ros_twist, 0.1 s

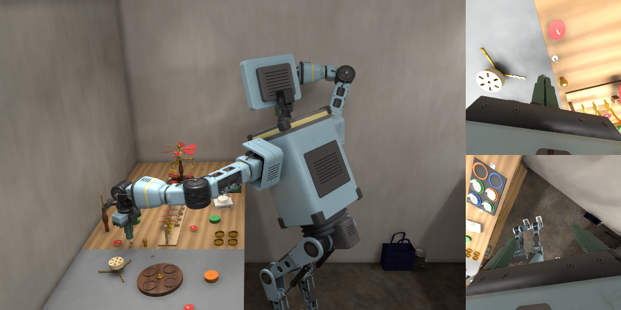R 341 -265 1187, 0 0 -100, 0 -100 0, 110. L 310 750 882, 0 1 -100, 25 -97 -1, 1. Base. Camera -978 1348 1779, 68 -63 -38, -69 -73 -3

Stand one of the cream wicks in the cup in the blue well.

right_twist: {linear: {x: 0.000, y: 0.000, z: 0.000}, angular: {x: 0.00, y: 0.00, z: 0.00}}
right_gripper: {position: 0.110}
left_twist: {linear: {x: 0.033, y: -0.142, z: 0.185}, angular: {x: 0.00, y: 0.00, z: 0.00}}
left_gripper: {position: 0.000}
cmd_vel: {linear: {x: 0.000, y: 0.000}, angular: {z: 0.00}}
